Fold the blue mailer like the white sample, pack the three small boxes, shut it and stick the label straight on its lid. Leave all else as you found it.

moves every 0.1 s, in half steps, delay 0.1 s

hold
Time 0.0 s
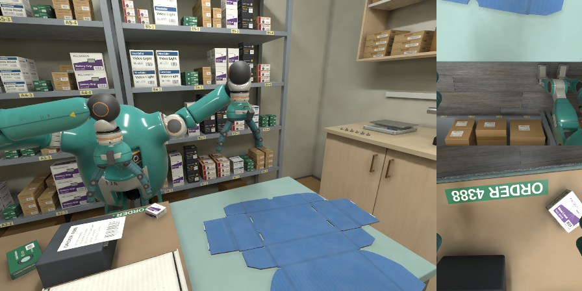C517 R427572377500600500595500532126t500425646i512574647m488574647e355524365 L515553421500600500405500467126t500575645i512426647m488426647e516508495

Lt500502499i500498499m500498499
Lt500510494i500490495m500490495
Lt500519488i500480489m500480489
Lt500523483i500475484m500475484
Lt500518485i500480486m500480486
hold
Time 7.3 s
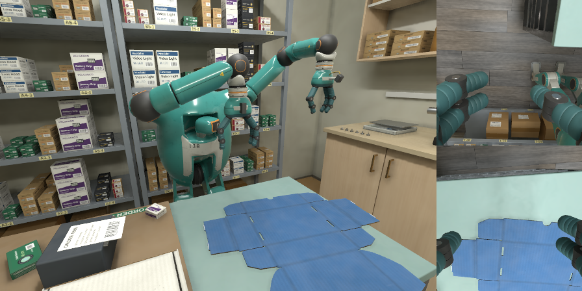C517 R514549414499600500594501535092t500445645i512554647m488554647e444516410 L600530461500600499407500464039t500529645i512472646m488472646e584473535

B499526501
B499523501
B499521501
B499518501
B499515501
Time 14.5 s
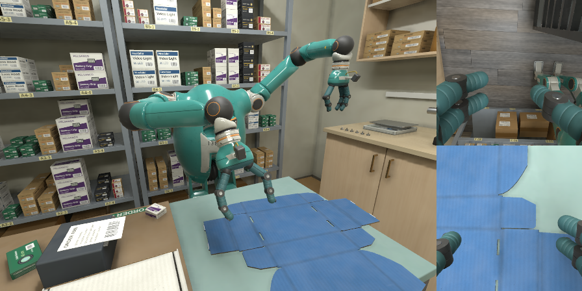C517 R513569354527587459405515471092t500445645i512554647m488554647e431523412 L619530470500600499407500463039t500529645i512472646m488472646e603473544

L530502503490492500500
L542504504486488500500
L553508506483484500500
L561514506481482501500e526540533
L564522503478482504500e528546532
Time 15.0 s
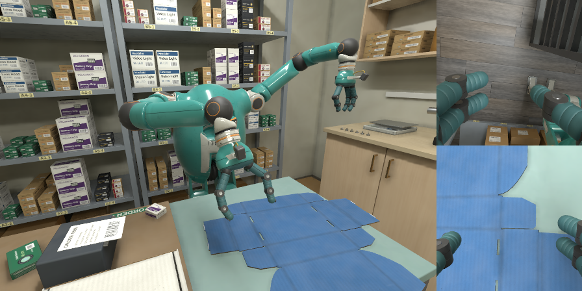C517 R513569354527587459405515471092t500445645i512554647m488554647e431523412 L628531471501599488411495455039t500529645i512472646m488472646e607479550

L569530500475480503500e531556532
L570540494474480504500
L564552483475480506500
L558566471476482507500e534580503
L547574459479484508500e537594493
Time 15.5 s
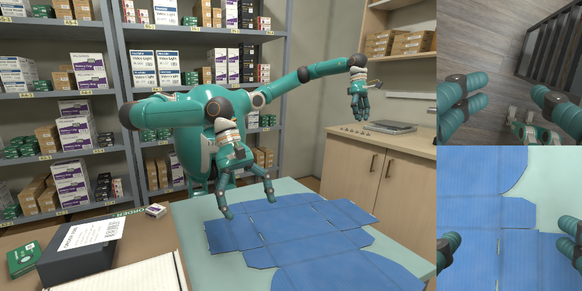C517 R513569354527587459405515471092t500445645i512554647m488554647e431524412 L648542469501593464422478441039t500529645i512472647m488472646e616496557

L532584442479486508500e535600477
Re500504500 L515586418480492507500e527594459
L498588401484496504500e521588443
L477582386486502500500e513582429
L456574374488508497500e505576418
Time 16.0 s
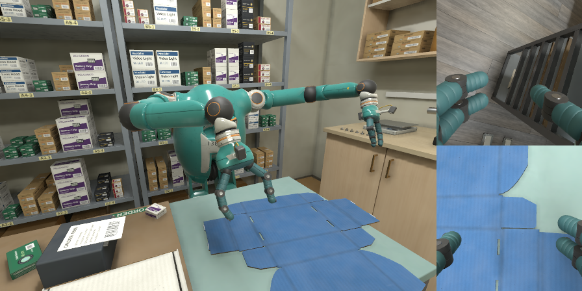C517 R513569354527587459405515471092t500445645i512554647m488554647e431524412 L653566448498586448429462441039t500529645i512472647m488472647e624522548

L436558366487512492500e498558408
L419548363489516488500e491546401
L409528363490518485500e484532398
L397514367490520483500e477520399
L391504376488522479500e472510402
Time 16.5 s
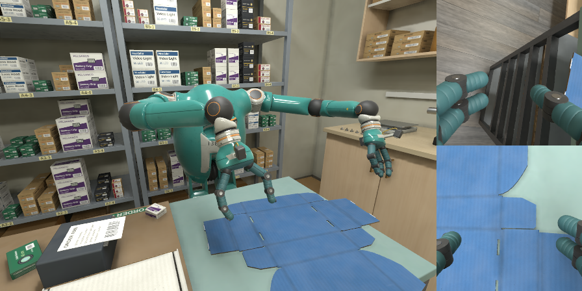C517 R513569354527587459405515471092t500445645i512554647m488554647e432524412 L633579411497580440418464456039t500529645i512472647m488472647e623537522

L388490386486522478500e466500408
L391484399488522479500e464494415
L395478413489522481500e464490425
L404478428489520481500e466488436
L415474440488518484500e469486446
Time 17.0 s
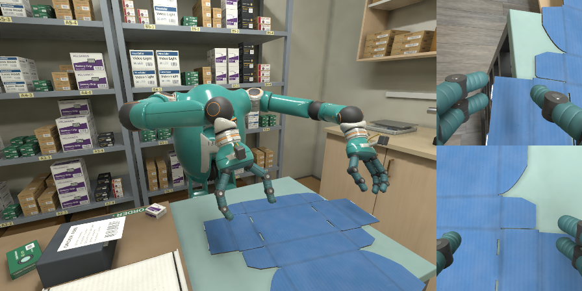C517 R513569354527587459405515471092t500445645i512554647m488554647e432524412 L603575382498574432405478479039t500529645i512472647m488472647e614537497

L429478452491514487500e472488458
L443482465492510489500e477488467
L462488478494508492500
L479490488
L493500497499502498500
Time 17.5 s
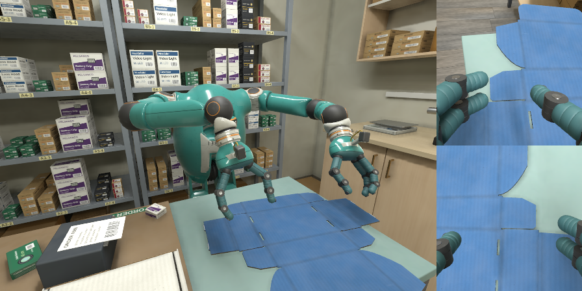C517 R513569354527587459405515471092t500445645i512554647m488554647e431524412 L587570371498569427401488491039t500529645i512472647m488472647e607533486

hold
hold
hold
R501536484 L508536484507500503500
R504572468 L514572468515500504500
R504590460500500500500 L515588460519500506500
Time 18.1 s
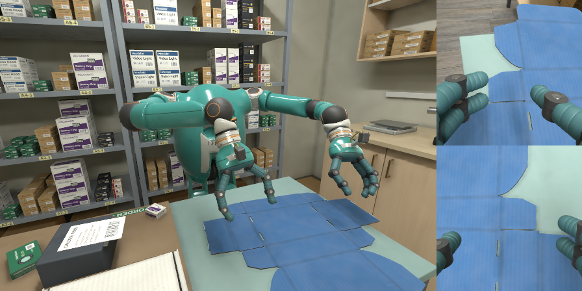C517 R513569353527587458406515471092t500445645i512554647m488554647e432525412 L587570370498569427401488491039t500529645i512472647m488472647e605534484

R503576463 L515576462518500504500
R502554479 L509554479
R501530494 L504530495503498500500
R500518500 L504520502
R501518502 L500520500
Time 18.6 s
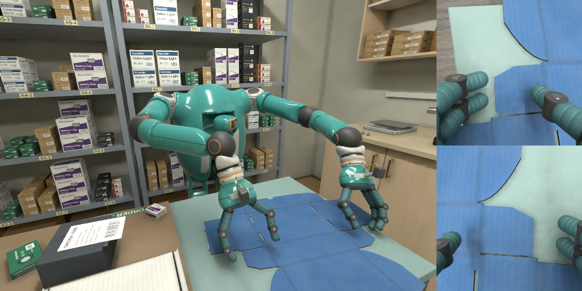C517 R514589345527587458406515471092t500445645i512554647m488554647e437534413 L590590363496578437402486489039t500529645i512472647m488472647e594540474

R500514500
hold
L500514500m500499501
Rm500501500
R500510503 L498512501
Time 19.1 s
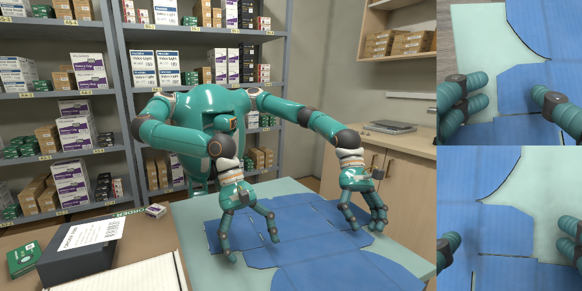C517 R514590346526587458406514470092t500445645i512554647m488553646e438534413 L591591363497577437402487489039t500529645i512472647m488473645e593540474

R498506511 L495508511m500498502
R494504522 L494502522
R491502529505500497500 L492502533508498504500m500498502
R489502533508498497500 L490504537512498503500
R485502540509498499500m500502501 L485504548515496504500
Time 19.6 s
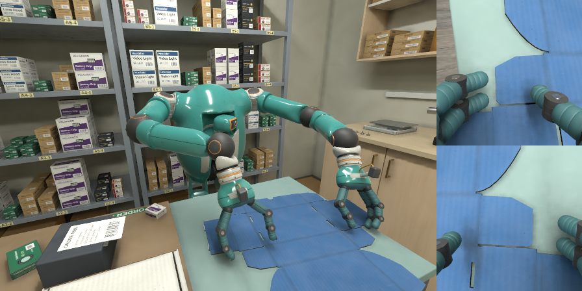C517 R513590348526587458406514470092t500445645i512554647m488553646e434534413 L590591365496578437402486489039t500529645i512472647m488473646e597540476

R479504550510496500500 L479504564515494504500
R473504561508494501500 L473506583513492505500
R469504574508494501500 L469506594513492505500
R468506579510494500500 L466506601515490504500m500498500
R467506581510492500500 L463506603515490504500
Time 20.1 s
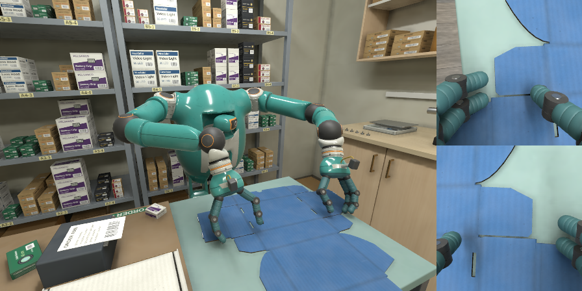C517 R508590363528589465407515466092t500445645i512554647m488554647e423533413 L583591384496585447403485482039t500529645i512472647m488473647e607538486

R466506579510492503500 L463506600516490506500
R467508578510492503500 L467504598516492506500
R470506568508494501500m500502499 L469504587513492505500
R475506557508496501500 L474504573513494505500
R481506543510496503500 L481504553516496506500
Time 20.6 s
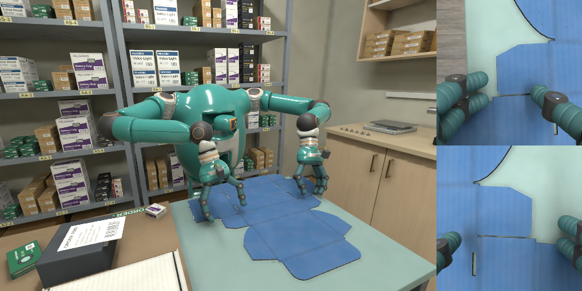C517 R500590383528592472410516460092t500445645i512554647m488554647e410532416 L573591409497590457405484473039t500529645i512472647m488473647e615536497

R490500527510498503500 L489498533515496507500
R496468505m500502500 L499466508
R503434490 L504434492503500500500m500498500
R503446490502500499500m500500501 L503448490m500500499
Rm500499500 L502484496m500501499
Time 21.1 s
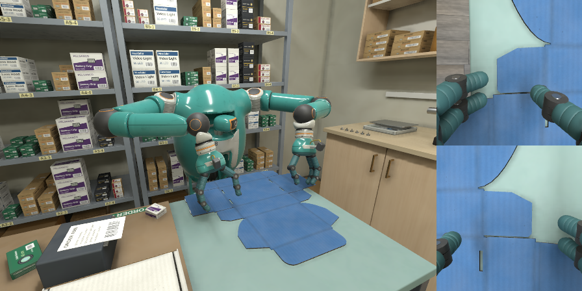C517 R497583388527593477410516459093t500445645i512554647m488556646e408528416 L571584416495593465406483469040t500529645i512472647m488471647e616531498

hold
R502500499 Lm500501500
R500500507 L500500500502496503500
R499500543503500508500e506486498 L510490497507476517500
R496500580504502516500 L521480495515452531500
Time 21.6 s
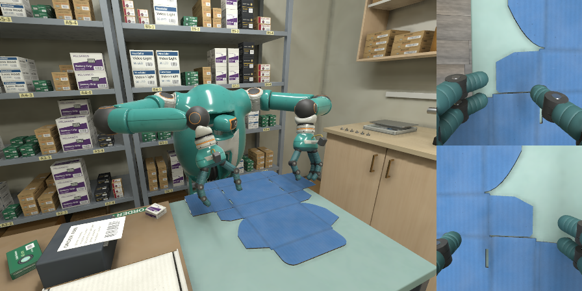C517 R498581388528593478410517459092t500445645i512554647m488554646e409527416 L571581415494594466407483468040t500529645i512472647m488472646e615530497

R496496597504504519500 L527476493518442539500
R495498600507504520500 L527478493519442540500
R494498598507502520500 L527478493519442540500
R494498598507502520500 L527476493521442539500
R494502598507504520500 L527478493520442538500
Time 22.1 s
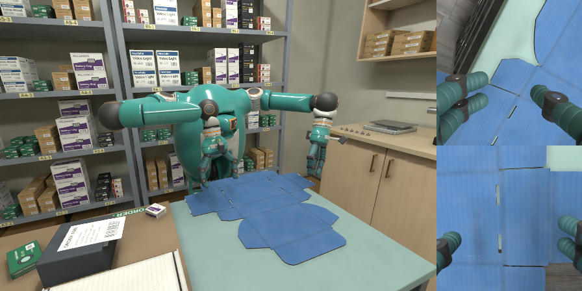C517 R496580410513597481408505462092t500445645i512554647m488554646e415523414 L577576414479594473439466428040t500529645i512472647m488472646e616530499

R496512594507504520500 L527478493518442539500
R499534587507504520500 L527478493518442539500
R499550574507504517500 L528476495518442539500
R499538543504502509500 L525476494519442540500
R499514513502500503500 L523482494522444541500
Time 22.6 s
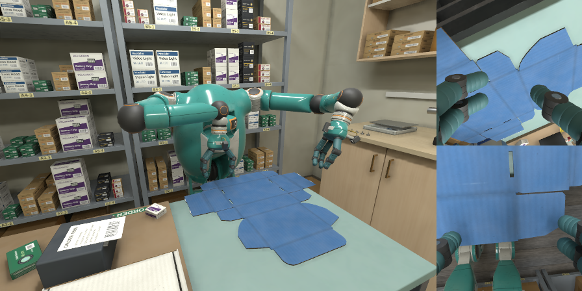C517 R495586437494599486407489465092t500445645i512554647m488554646e431526412 L585568412458586471507471405040t500529645i512472647m488472646e617530502

L515498487527450545500
L505518479533454550500
L500530476536458553500
L498528477536458553500
L499526478536458553500
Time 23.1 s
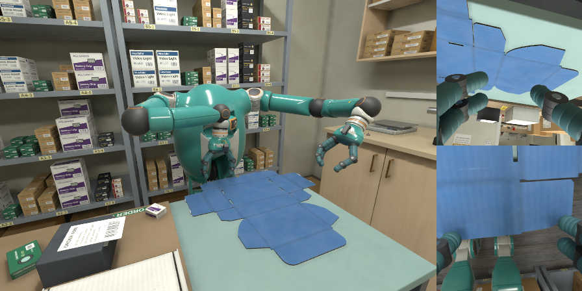C517 R494588439492599487407488465092t500445645i512554647m488554646e433528412 L588569407437571468556512418040t500529645i512472647m488472646e616535500

R501502502 L499528478534460554500
R500512500 L496530478534460554500
R500524500 L498530480536458553500
R500528500 L498528480536458553500
R501526502 L498528480536458553500
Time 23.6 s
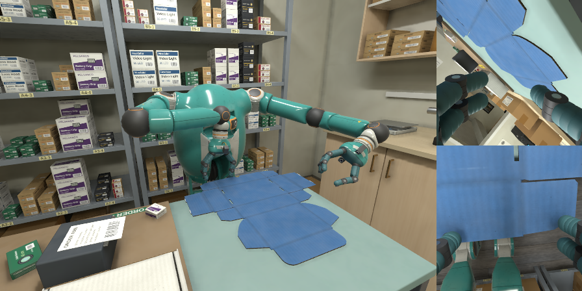C517 R494590439492599488407488465092t500445645i512554647m488554646e433529412 L587576401421545458561566456040t500529645i512472647m488472646e612546497

R500526500 L498528480537458555500
R500526500 L496526481533462550500
R500518500 L499516488521476532500
L499504496
hold
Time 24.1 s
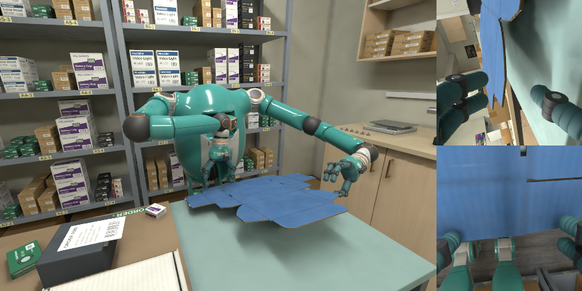C517 R495596439492599487407488465092t500445645i512554647m488554646e433533413 L586583396423524441533595497040t500529645i512472647m488472646e611556501

hold
hold
hold
L478498494496500498500
L453498487493502497500
L440500482
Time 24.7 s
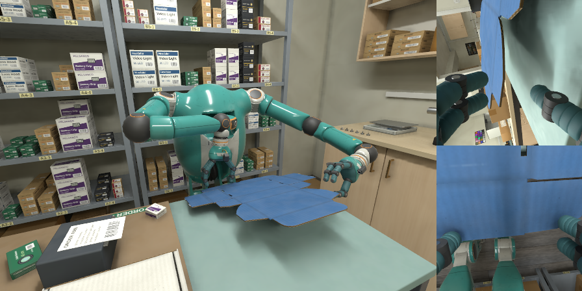C517 R495596439492599487407488465092t500445645i512554647m488554646e433533413 L586582396424524440532595497040t500529645i512472647m488472646e611557502

L436500477
L434498473
L438498475
L461500486
L488500497
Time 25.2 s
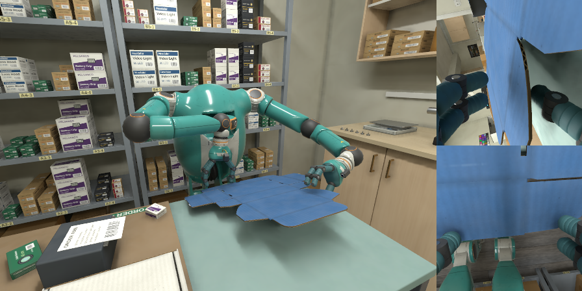C517 R494596439492599487407488465092t500445645i512554647m488554646e433533413 L567582389423523440533594494040t500529645i512472647m488472646e607559497

hold
Lt500496500i500504500m500504500
Li500505500m500505500
Lt500496500
Lt500496500i500505500m500505500
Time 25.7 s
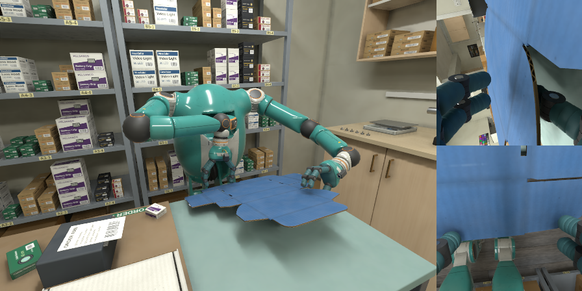C517 R494596439492599487407488465092t500445645i512554647m488554646e433533413 L566582389423523440533594494033t500526645i512476646m488475646e607559497

Lt500496500i500505500m500505500
Lt500496500i500505500
Lt500496500i500505500m500505500
Lt500496500i500505500m500505500
Lt500496500i500505500
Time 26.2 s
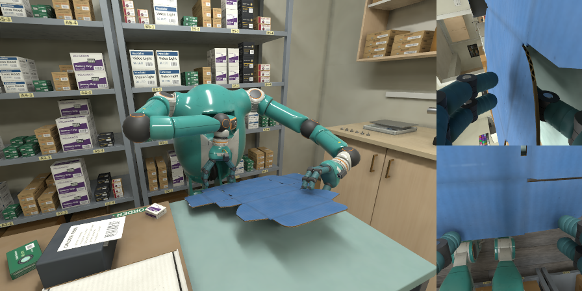C517 R494596439492599487407488465092t500445645i512554647m488554646e433533413 L566582389423523440533594494021t500520645i512482647m488482646e607559497

Lt500496500i500505500m500505500
Lt500496500i500505500m500505500
Lt500496500i500505500
Lt500496500i500505500m500505500
Rt500501501 Lt500496500i500505500m500505500
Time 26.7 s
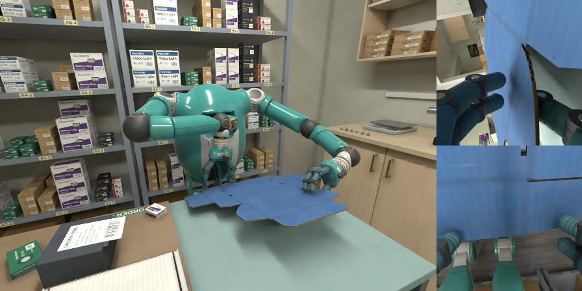C517 R494596439492599487407488465092t500445645i512554647m488554646e433533413 L566582389423523440533594494008t500514645i512489647m488488646e607559497

Lt500496500i500505500m500505500
Lt500496500i500505500m500505500
Lt500499500i500501500m500501500
Lt500489495i500509496m500508496
Lt500478487i500517490m500516491
Rt500500499 Lt500471481i500523486m500522487
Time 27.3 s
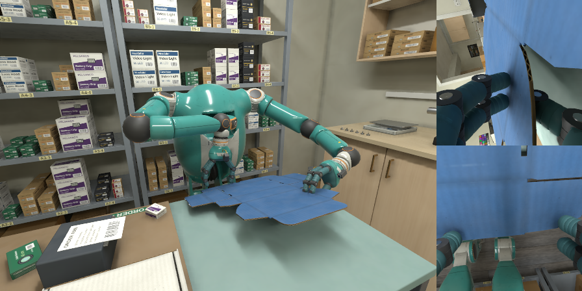C517 R495596439492599488407488465092t500445646i512554647m488554646e433533413 L566582389423523440533594494000t500510645i512494647m488494646e607559497

Lt500472482i500522487
R500496500497500500500
R502472499481500494500 Lm500520489
R508450497465500486500
R525456487457500481500e536464499
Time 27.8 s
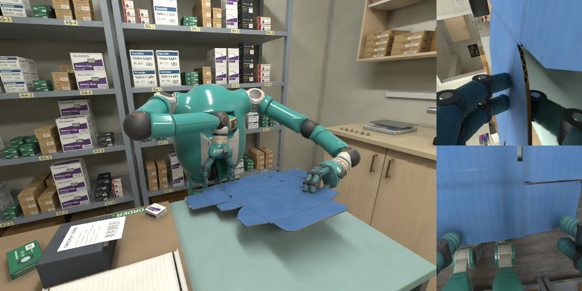C517 R495592438496597478407488466092t500445645i512554647m488554646e433532412 L566582389423523440533594494000t500509644i512495646m488495645e607559497

R542476472457500481500e552462500
R550494464458500483500e560468504
R554504462458500483500e567472508
R555506463456500483500e574468514
R555510463456500483500e578470520
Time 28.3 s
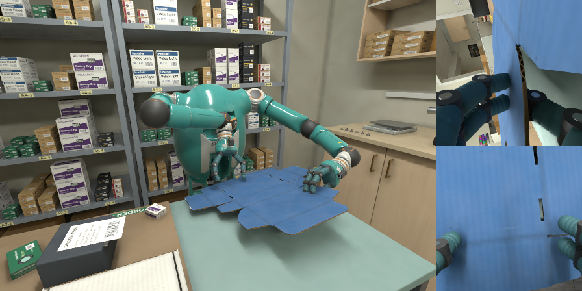C517 R507588429511580441405491470092t500445645i512554647m488554646e447522413 L566582389423523440533594494000t500509644i512495646m488495645e607559497

R555508463457500481500e583470527 L498502501493500497500
R549510465461500484500e581478531 L500508503487502495500
R531518478475500489500e558490522 L500508503483504493500
R511522492t500499500e531498512 L498502501483504493500
R500528500e517504507 L500506503484502494500
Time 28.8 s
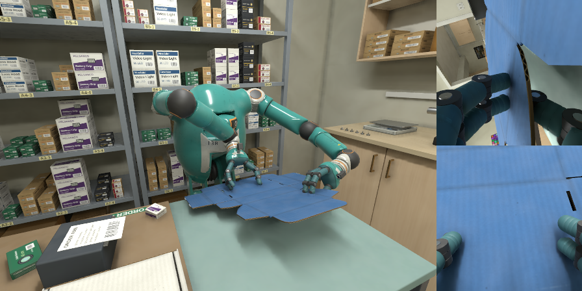C517 R519590421521555419404495472092t500445645i512554647m488555646e467516420 L566583389423520440536592484000t500509644i512495646m488495645e606561498

R497532500m500498501e512508503 L500504503484502494500
R496530501e506510501
Rm500497502 L500498497
Rm500496502
L502496496
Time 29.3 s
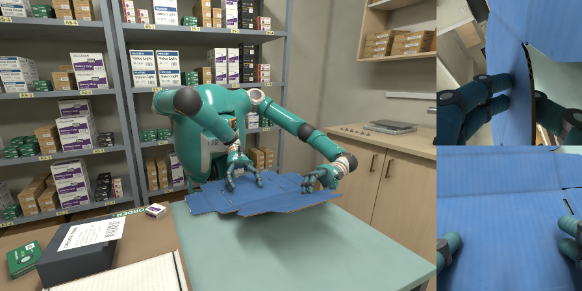C517 R520592421519553417404492472093t500445645i512554647m488556645e472515422 L565584390422517439538589475000t500509644i512496645m488495645e605565499

Rm500496502 L502492499496502498500
Rt500500501 L499480506481506491500
L496466515463508487500
R496522501 L495460523454512484500
Rm500495502 L491458529448514483500
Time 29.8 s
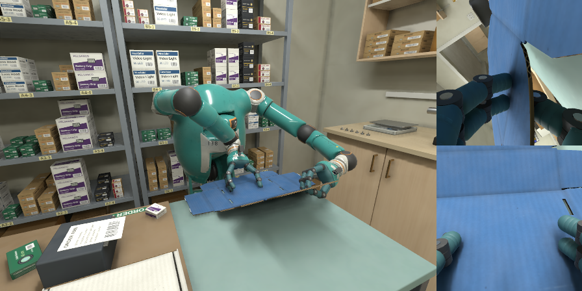C517 R520592421519553417404492472093t500445646i512554647m488556646e472515422 L564580393420511441543580457000t500509644i512495645m488495645e605566500

L490460534444516481500
L489464540443518479500m500519491
L487466544444520476500
Rt500500499m500494502 L487470547444520474500
L485478548446522470500
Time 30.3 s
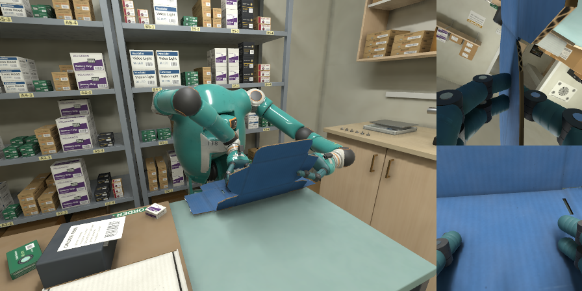C517 R520592421520553418404492472093t500445646i512554647m488556646e472515422 L560571402413501451545543422000t500509644i512495646m488495645e604571505

L485484550448520466500
L481490553449514463500
Rm500493502 L481496553449508463500
L480504551452502463500i500523487m500518491
L482510550456496465500
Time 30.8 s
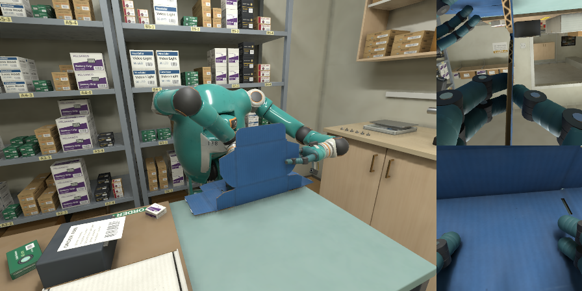C517 R520592421520553418404492472093t500444645i512554647m488555646e472515422 L555568418408510462536481409000t500509644i512494646m488496645e607571512

R495524496507500495500t500501501 L481516546457494467500
L483520542459494470500
Rm500493503 L484526536461494474500i500525485m500517492
Rm500493502 L488528528470494479500
R498522497 L494524516491498491500
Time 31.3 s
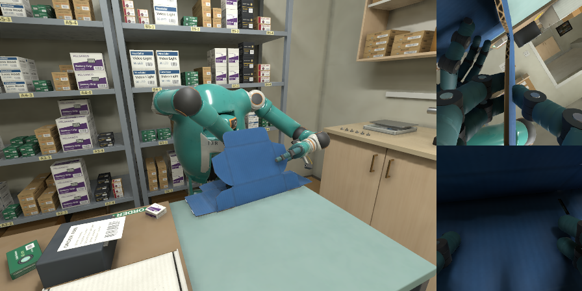C517 R519592421519553417404491472093t500444646i512554647m488554647e472515422 L550573430414517451529439427000t500509644i512494647m488496645e609575529

L499520506512500503500
L503520500521502509500
Rt500502500 L503522498521502509500
L504520495515500507500i500522486m500519490
Rm500494501 L506516491507498500500
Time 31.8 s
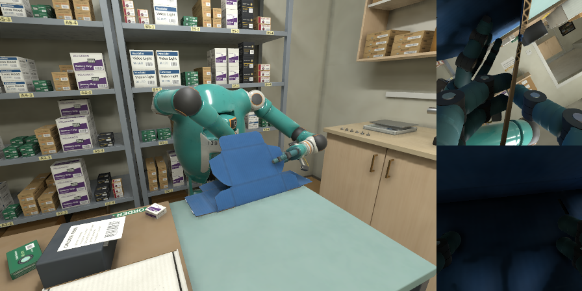C517 R519592421519553417404491472092t500444646i512554647m488554647e472515422 L548575433412516455530445422000t500509644i512496646m488494646e608577532

L508506487493494490500
Rm500494501 L510496480485492486500
L516484464506498501500
L523474449533504518500
L522478448540504525500t500474484i500525485m500518492
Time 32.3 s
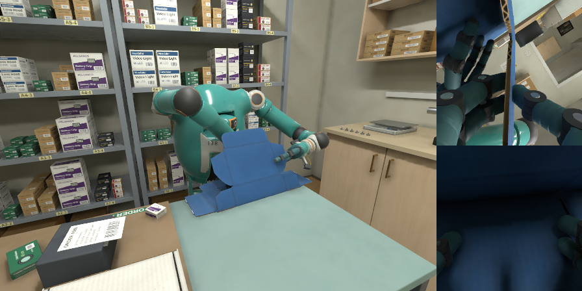C517 R520592421519553417404491472092t500445646i512554647m488554646e472515422 L550572429413517454530445422000t500508644i512494647m488496645e609576530

L516486457536504523500
L513488463532504521500
L510490463532502521500t500480489i500520489m500513494
L510492463532500521500t500493497i500507497m500505498
L510496466531500522500t500501500i500499500m500499500
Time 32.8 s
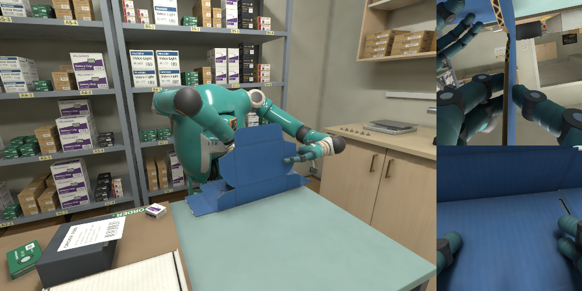C517 R520592421519553417404492472092t500445646i512554647m488555646e472515422 L555569418408511461536481409000t500509644i512494646m488496645e609571515

Rt500499500m500493502 L510496466531498522500t500502500i500498500m500498500
L507496465531498522500t500503500i500497500m500497500
R496522498 L508502467530494521500t500503500i500496500m500496500
Rm500493502 L511508470531488519500t500514500i500485500m500485500
L512510472534486520500t500522501i500481500m500481501
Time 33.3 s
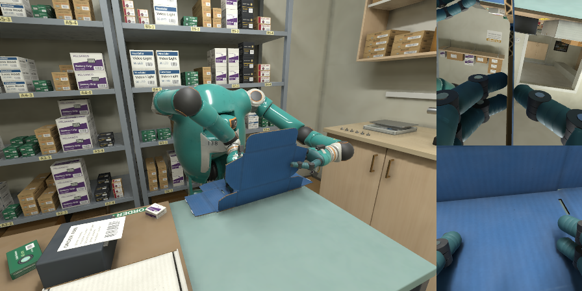C517 R519592421519553417404491472092t500445646i512554647m488554646e472515422 L558568410408502460540515409005t500513644i512490647m488491646e606570507

L510508473531488519500t500517501m500483501
L504506482518492512500t500508501
L501504492
hold
hold
hold
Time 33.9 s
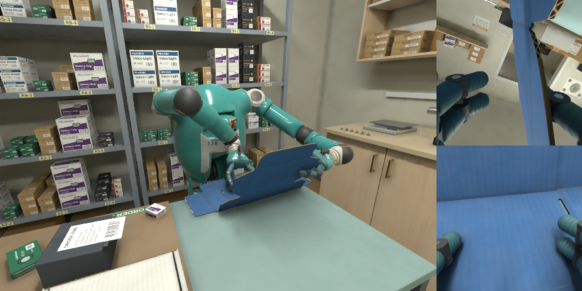C517 R519592421519553417404491473092t500445646i512554647m488554647e472515422 L559569406412500453544534417042t500531646i512472647m488473647e606570507

hold
hold
L501504494
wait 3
R497508495526496501500m500494502
R497496492545494507500 L507502500
